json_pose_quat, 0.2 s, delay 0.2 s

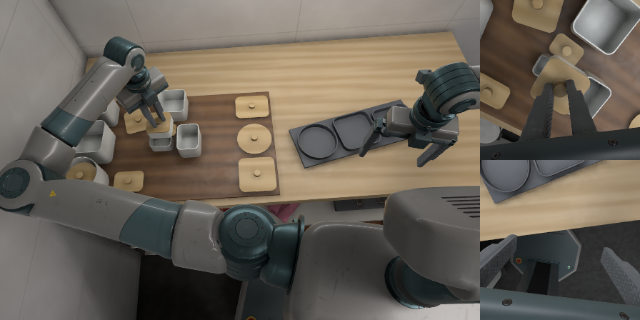R 382 -59 225, 0 0 -100, 0 -100 0, 128. L 409 592 147, 0 0 -100, 83 -56 0, 20. Base. Camera -28 209 922, 42 13 -90, 22 -97 -4
{"right": {"position": [0.382, -0.059, 0.225], "rotation": [0.001, 1.000, 0.000, -0.001], "gripper": 0.128}, "left": {"position": [0.409, 0.592, 0.147], "rotation": [0.001, 0.883, 0.469, -0.003], "gripper": 0.020}, "base": [0.000, 0.000, 0.000]}

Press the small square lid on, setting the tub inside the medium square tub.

{"right": {"position": [0.382, -0.059, 0.224]}, "left": {"position": [0.519, 0.607, 0.147], "rotation": [0.001, 0.886, 0.464, 0.000], "gripper": 0.000}}
